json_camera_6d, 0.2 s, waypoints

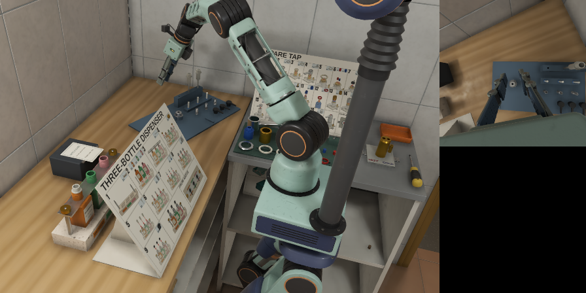R -212 -263 1531, -43 63 64, 40 -50 77, 32. Base. Camera 1722, 7 -82 -57
{"arm": {"position": [-0.212, -0.263, 1.531], "rotation": [-0.808, -0.588, 0.036, 0.400, -0.502, 0.767], "gripper": 0.032}, "base": [0.000, 0.000, 0.000]}

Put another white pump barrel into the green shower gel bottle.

{"arm": {"position": [-0.189, -0.295, 1.579], "rotation": [-0.731, -0.670, 0.133, 0.546, -0.455, 0.704], "gripper": 0.032}, "base": [0.000, 0.000, 0.000]}
